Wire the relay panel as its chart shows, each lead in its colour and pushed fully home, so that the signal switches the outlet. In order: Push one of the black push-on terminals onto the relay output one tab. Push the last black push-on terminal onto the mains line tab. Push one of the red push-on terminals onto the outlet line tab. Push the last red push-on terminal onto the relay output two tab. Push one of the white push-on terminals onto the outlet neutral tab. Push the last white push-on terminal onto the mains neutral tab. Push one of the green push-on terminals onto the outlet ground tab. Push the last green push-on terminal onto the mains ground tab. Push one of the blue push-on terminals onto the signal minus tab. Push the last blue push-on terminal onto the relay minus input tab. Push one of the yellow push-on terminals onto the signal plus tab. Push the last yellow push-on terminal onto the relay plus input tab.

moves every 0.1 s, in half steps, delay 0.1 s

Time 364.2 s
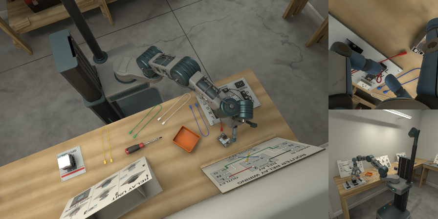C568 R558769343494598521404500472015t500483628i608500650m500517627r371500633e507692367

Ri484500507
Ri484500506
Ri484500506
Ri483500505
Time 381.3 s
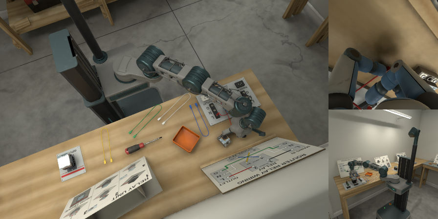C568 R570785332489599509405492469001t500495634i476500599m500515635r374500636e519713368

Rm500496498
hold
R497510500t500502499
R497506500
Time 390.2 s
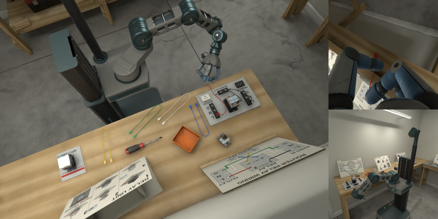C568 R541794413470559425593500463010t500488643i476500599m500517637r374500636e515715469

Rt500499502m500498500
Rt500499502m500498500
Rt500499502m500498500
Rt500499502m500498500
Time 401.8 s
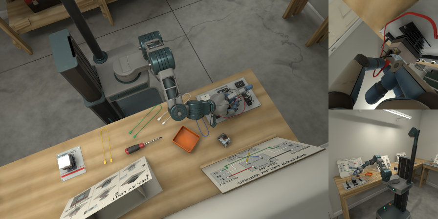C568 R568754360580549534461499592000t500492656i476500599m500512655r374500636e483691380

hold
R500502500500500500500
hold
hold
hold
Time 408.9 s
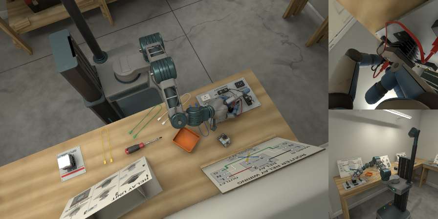C568 R568760360580544540457496590022t500479655i476500599m500520656r374500636e484697373

Rt500501500m500498501
Rm500497501
Rt500501500m500496501
hold
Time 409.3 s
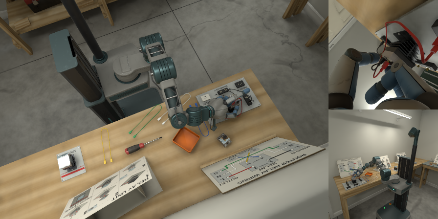C568 R568760360580544540457496590022t500477657i476500599m500517657r374500636e484697373

hold
R500498500498506504500m500499499
R500494503495516507500m500501498
R498490507492526509500m500505499
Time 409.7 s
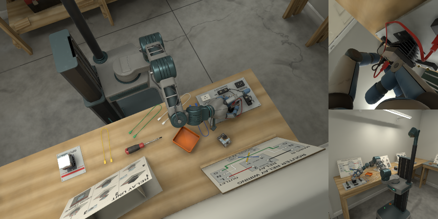C568 R568760359581546537460496592019t500477657i476500599m500515658r374500636e484696374

R496486511490536513500m500503499
R497488510492540516500m500501500
R499490508497542518500m500499501
R499494506498544517500
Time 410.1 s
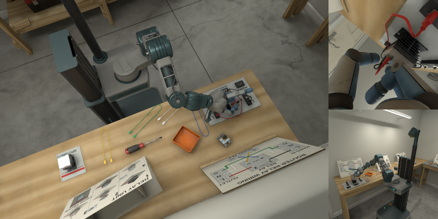C568 R567758361582555514485498599022t500477657i476500599m500518657r374500636e481685391

R501496504498546517500
R502498506498546514500t500501500
R502500506500546513500
R502498506500548513500
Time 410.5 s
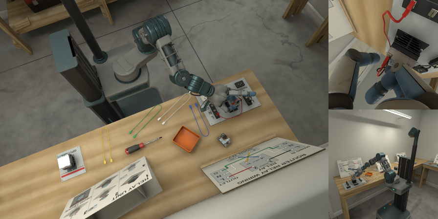C568 R567757361576563488517498598021t500478657i476500599m500518658r374500636e479676409

R502496506503548513500
R502498506503548510500
R504500505502550509500
R505498506501550507500
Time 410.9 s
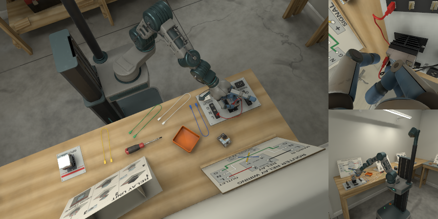C568 R567757361563569465549498587020t500478657i476500599m500518658r374500636e480672422

R506498508502550506500
R507500505501550504500
R507500505500548503500
R505498506498538501500
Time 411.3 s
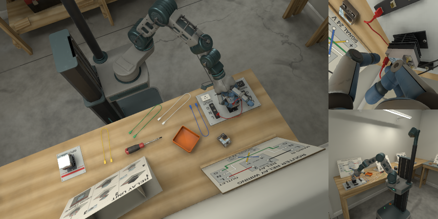C568 R567757362543572445579499561020t500478657i476500599m500518658r374500636e488674432

R502500503500528500500
R501500502500516500500
hold
hold
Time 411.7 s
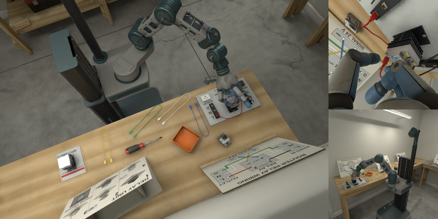C568 R567757362535572440586499550020t500478657i476500599m500518658r374500636e491676434

hold
hold
R503502498500502500500
R502502496498504501500
R503504495498506501500
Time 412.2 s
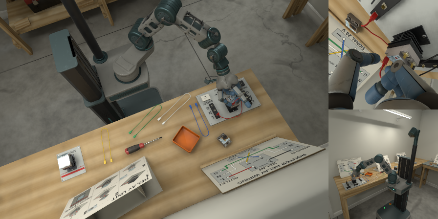C568 R567757362535572440587500550020t500478657i476500599m500517658r374500636e491676434

R505502496500506500500m500502500
R503502498500504500500m500504500
Rm500506501
Rm500508502
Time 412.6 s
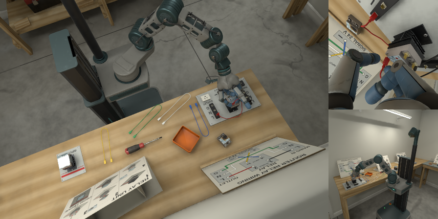C568 R568757361532572438589500547019t500478657i476500599m500516656r374500636e493677434

Rm500508504
hold
R503500500t500508500m500504503
Rt500510501m500490497
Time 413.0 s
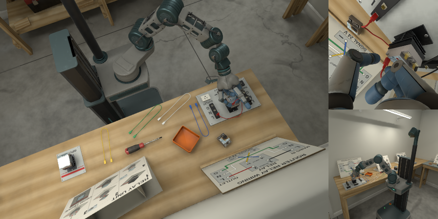C568 R567757361532572438589500546021t500478657i476500599m500518657r374500636e493677434

Rt500511500m500489496
hold
Rt500504499
Rt500506498m500493497
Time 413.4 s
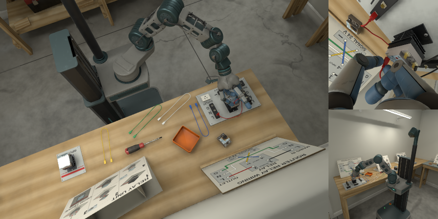C568 R568757361532572438589500546005t500488658i476500599m500512656r374500636e494677434

Rt500508497m500492497
Rt500509496
Rt500510495
Rt500510494
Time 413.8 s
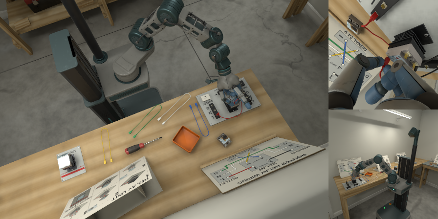C568 R567757361532572438589500546003t500491658i476500599m500512657r374500636e493677434

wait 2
R501504502
R500508503
R500510503
R501514502
R500516500
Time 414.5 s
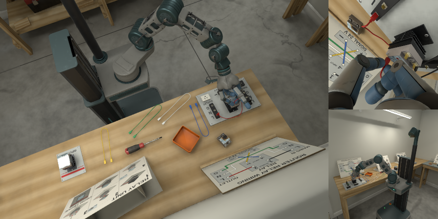C568 R567757361532571438589500546002t500492657i476500599m500513657r374500636e493677434

R500518500t500497502
R500518500t500496502
R500520500t500495503
Rt500499500
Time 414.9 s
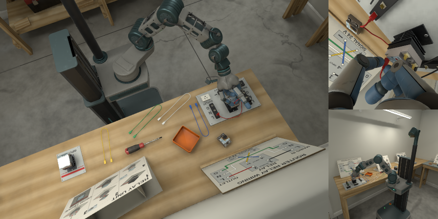C568 R568758361533571438588500547006t500488659i476500599m500513657r374500636e494678434

Rt500504498
Rt500510495
hold
Rt500506498
R499504498t500508496
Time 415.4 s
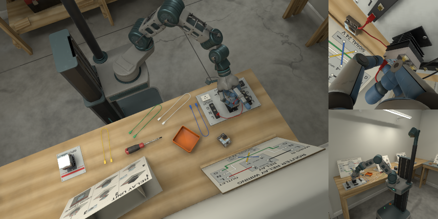C568 R568760361533571438588500547005t500487659i476500599m500511656r374500636e494678433

R499502498t500511495
R499500498t500515493
Rt500517491
Rt500518489
hold
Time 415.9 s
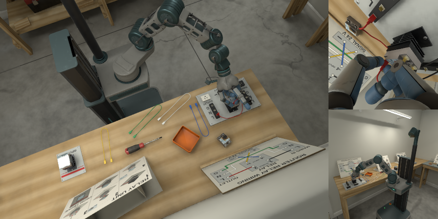C568 R567759361532572438589500546005t500489658i476500599m500513657r374500636e494678433

hold
Rt500499500
Rt500491499m500503500
Rt500491499m500504500
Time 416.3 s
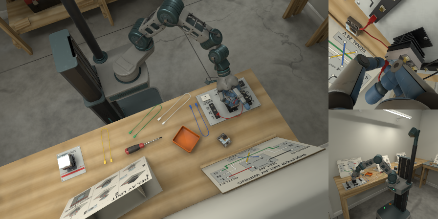C568 R567759361532572438589500546005t500491657i476500599m500514657r374500636e494678433

Rt500491498m500508501
Rm500511504
Rt500499501m500513505
Rt500503501m500511505
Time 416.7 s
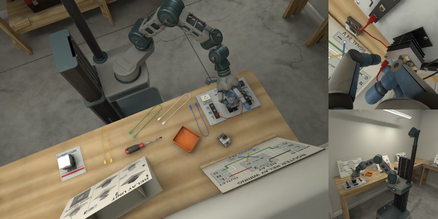C568 R567759361532572438589500546016t500479656i476500599m500514655r374500636e494678433

Rm500509504
Rm500507504
Rm500505503
Rm500504503
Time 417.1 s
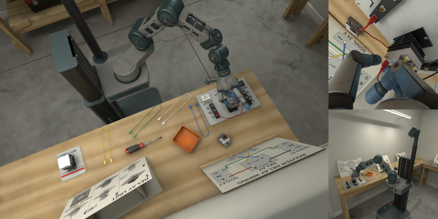C568 R567759361532572438589500546014t500482657i476500599m500515657r374500636e494678433

Rm500505503
hold
Rm500507503
Rm500509504
R504502502m500510504
R506500501m500512504
R507498502m500513504
R507494502
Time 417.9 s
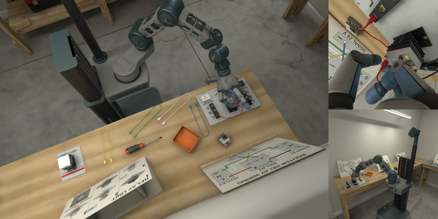C568 R567759361532572438589500546014t500482657i476500599m500515657r374500636e494678433

R507492502
R507492502
Rm500510503
Rm500508502
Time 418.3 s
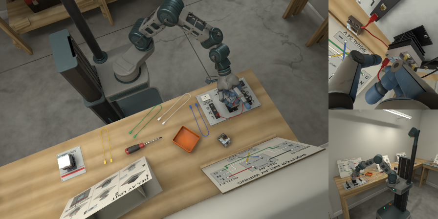C568 R567758361532572438589501546017t500482657i476500599m500518658r374500636e494677434

Rm500506502
Rm500505502
Rm500503502
Rm500501502
R503496500m500500501
R502496499m500500501
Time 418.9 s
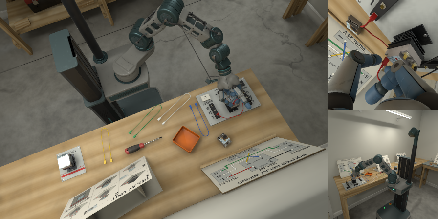C568 R568758361532572438589501546015t500482657i476500599m500516658r374500636e494677434

hold
Rm500501500
Rm500501499
Rm500502498
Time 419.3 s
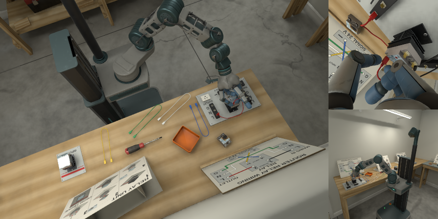C568 R568757361532572438588500547014t500482657i476500599m500515658r374500636e494677434

Rm500503499
Rt500508501m500488495
Rm500488494
Rt500507500m500489495
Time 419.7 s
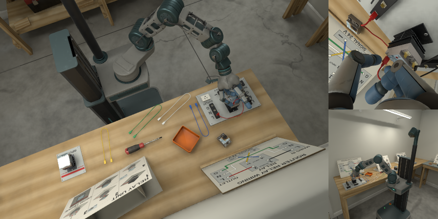C568 R568757361532572438589500546013t500484657i476500599m500515656r374500636e494677434

Rt500506498m500489495
Rt500509497m500490496
Rt500512495
Rt500514494m500489495
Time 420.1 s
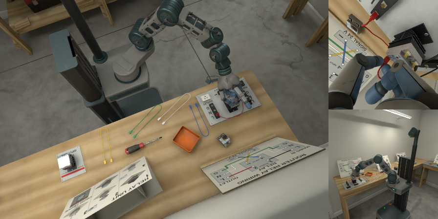C568 R568757361532572438589500546001t500488659i476500599m500508654r374500636e494677434

Rt500515492m500487493
Rt500516490m500486491
hold
hold
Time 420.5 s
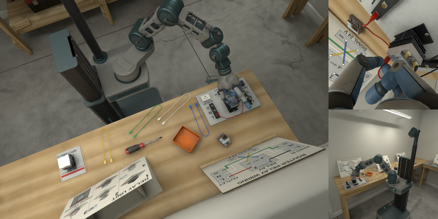C568 R568757361532572438589500546000t500490659i476500599m500508655r374500636e494677434

R502504503
R502506503
R502508503
R502512503
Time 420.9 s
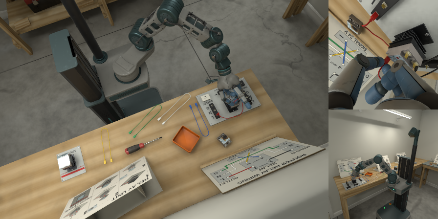C568 R568757361532571438589500546000t500490658i476500599m500509655r374500636e494677434

R502514503t500501499
R502516503
R502520503t500503499
R501520502t500508497
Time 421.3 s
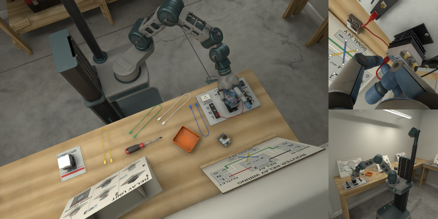C568 R568758361533571437589500546001t500486659i476500599m500505653r374500636e494677434

Rt500513494
Rt500518492
hold
R502520503
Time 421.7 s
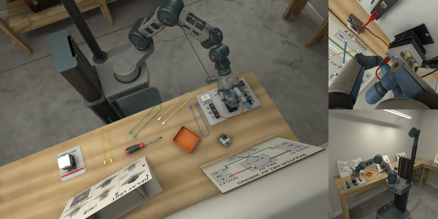C568 R568758361532571437589500546000t500487659i476500599m500506653r374500636e494678434

hold
R507520505
R507518505t500504497
R508518507t500506495
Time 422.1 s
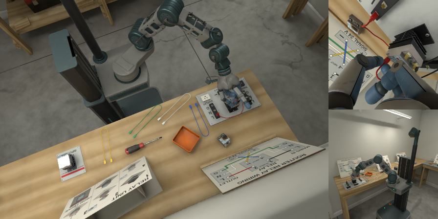C568 R568758361532571437589500546000t500488659i476500599m500506653r374500636e494678434

R511516507t500509493
R508516507t500514491
R507518505t500519490
Rt500519492
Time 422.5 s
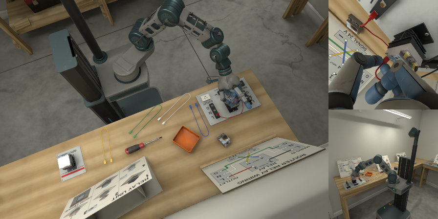C568 R568758361532571437589500546000t500486658i476500599m500504652r374500636e495678434

hold
hold
hold
R508516507
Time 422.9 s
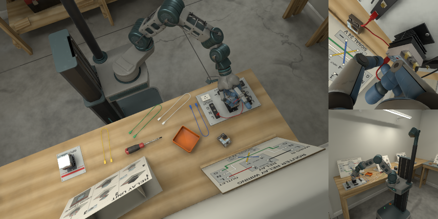C568 R568758361532571437589501546000t500488659i476500599m500506653r374500636e495678434

R507510505
R507506505
R507504502
R507504502
hold
